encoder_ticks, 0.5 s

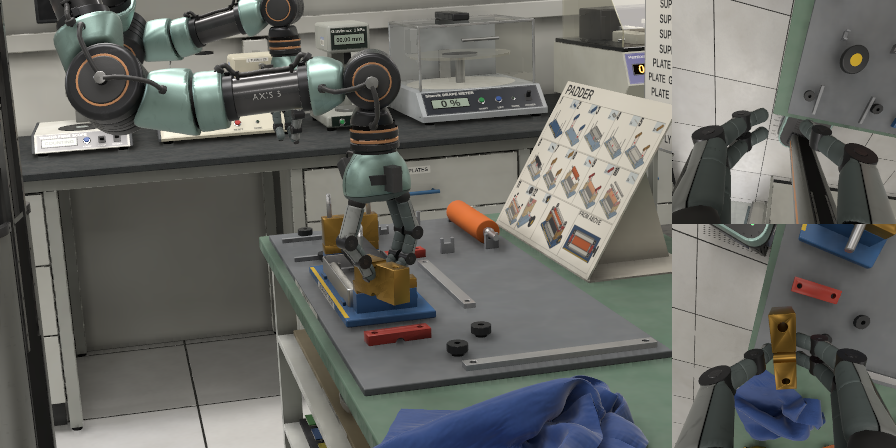R joints 13 23 81 22 -95 -34, 484 -396 955, 0 0 -100, 87 50 0, 18, tips 0 -17 145, 12 17 146, -12 17 147. L joints -7 33 114 34 -103 122, 378 354 1017, 0 0 -100, 31 -95 0, 34, tips 0 26 145, 12 -25 147, -12 -25 146. Torso joints 923. Base. Camera 392 -1745 1332, 3 97 -23, 100 -4 -5
2199,2309,2968,2299,971,1666,18,0,-17,145,12,17,146,-12,17,147,1969,2424,3350,2434,872,3431,34,0,26,145,12,-25,147,-12,-25,146,923,0,0,2048

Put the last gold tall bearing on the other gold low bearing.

2229,2179,3095,2179,823,1231,3,0,8,131,12,-4,137,-12,-5,137,1967,2425,3351,2435,874,3432,34,0,26,145,12,-25,147,-12,-25,146,924,0,0,2048
